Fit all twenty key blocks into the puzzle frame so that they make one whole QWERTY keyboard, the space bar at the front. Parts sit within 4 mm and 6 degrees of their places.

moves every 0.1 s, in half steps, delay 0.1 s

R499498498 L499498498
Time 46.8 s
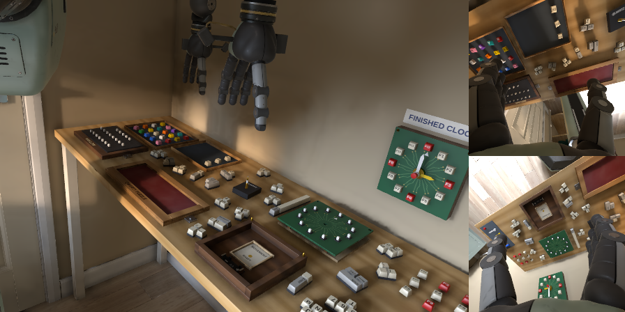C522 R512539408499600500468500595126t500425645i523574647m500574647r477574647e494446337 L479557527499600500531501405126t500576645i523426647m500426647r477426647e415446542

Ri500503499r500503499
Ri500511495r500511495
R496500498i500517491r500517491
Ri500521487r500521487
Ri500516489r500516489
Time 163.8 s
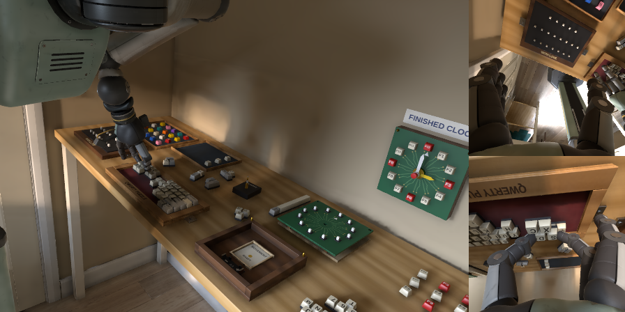C522 R447608482524594525433497575029t500475645i523577645m500522646r477587641e487495468 L392557540499600499587500451126t500576645i523426647m500426647r477426647e336446508

hold
hold
R500502496499502503500
R499506494498502504500
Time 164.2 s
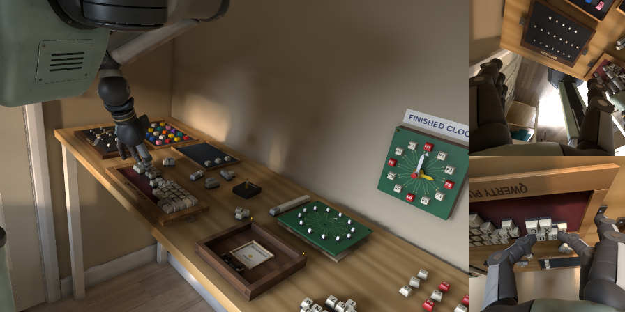C522 R447608482524594525434497575029t500476644i523577645m500523646r477587641e487495468 L392557540499600499587500451126t500576645i523426647m500426647r477426647e336446508

R499512494
R501516495497500502500
R500516496
R501512497
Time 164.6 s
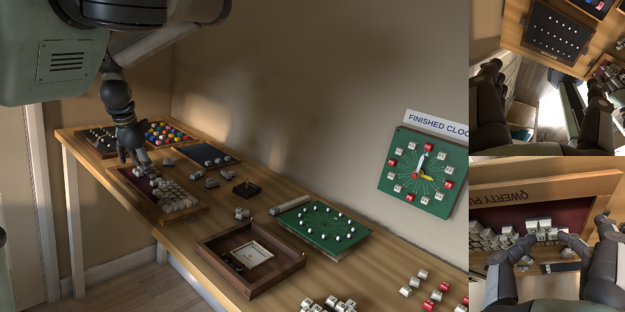C522 R447612482522595523434497575029t500476644i523577645m500523646r477587641e489497468 L392557540499600499587500451126t500576645i523426647m500426647r477426647e336446508

R501508497
R502504499
hold
hold
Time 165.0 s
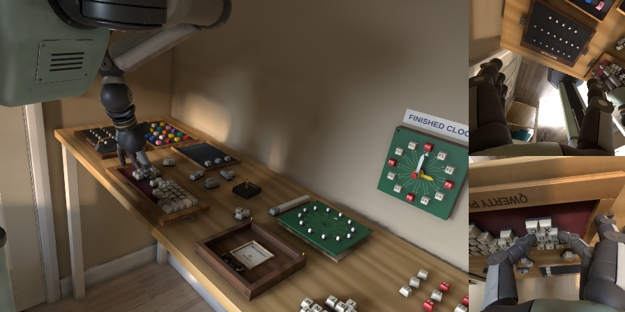C522 R447613482522595523434497575029t500476644i523577645m500523646r477587641e489499468 L392557540499600499587500451126t500576645i523426647m500426647r477426647e336446508

hold
Rt500504499m500493499
Rt500501500m500499500
Rt500499500m500501500
Rt500499500
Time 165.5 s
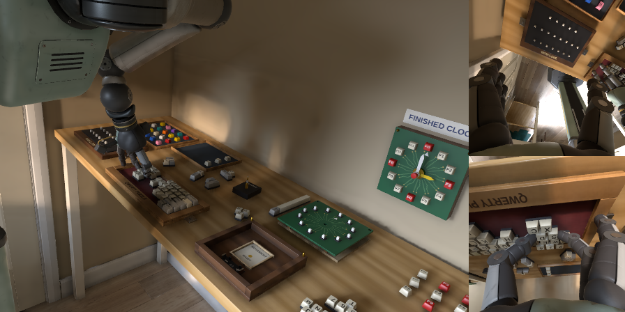C522 R447613482522595523434497575031t500475645i523577645m500524647r477587641e489499468 L392557540499600499587500451126t500576645i523426647m500426647r477426647e336446508

Rt500499500
R501496497t500498500m500501500
R501490497t500494500i500502499m500505500r500501499
R503480498t500491500i500513493m500509499r500508494
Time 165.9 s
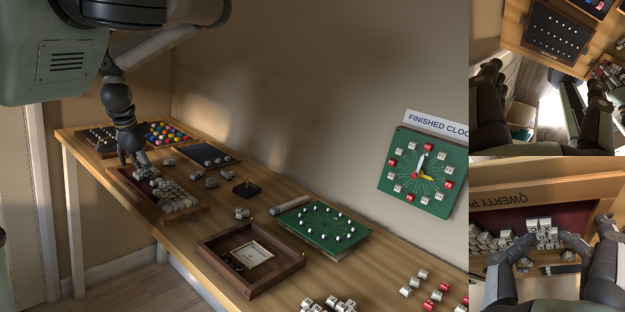C522 R447613482522595523434497575034t500473645i523578645m500525647r477587641e489499468 L392557540499600499587500451126t500576645i523426647m500426647r477426647e336446508

R514468501499502503500t500489500i500517491m500511499r500509494
R528458504498502504500t500489500i500516490m500510500r500510492
R554460512494504506500t500493500i500512491r500509493
R579470518494506509500i500507494r500507494e586462460
